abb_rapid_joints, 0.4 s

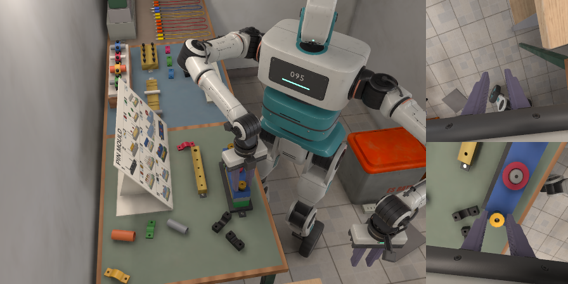R joints 109 9 -108 84 -69 78 10, 462 2 124, 0 0 -100, -86 50 0, 36. L joints 82 66 -79 91 87 -94 -121, 472 414 88, 0 0 -100, 57 -82 0, 31. Torso joints 371. Base. Camera 1123 352 1110, -56 -39 -73, -58 82 0
T_ROB_R: MoveAbsJ [108.9,8.6,-108.1,83.9,-69.3,77.9,10.4], vmax, fine, tool0;
T_ROB_R: g_MoveTo 36.2;
T_ROB_L: MoveAbsJ [81.9,66.4,-79.0,90.9,86.7,-93.8,-121.0], vmax, fine, tool0;
T_ROB_L: g_MoveTo 31.4;
Set_torso [370.8];
Set_base [0.0,0.0,0.0];

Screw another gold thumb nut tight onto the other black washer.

T_ROB_R: MoveAbsJ [105.1,9.7,-103.0,84.0,-74.0,81.7,-38.1], vmax, fine, tool0;
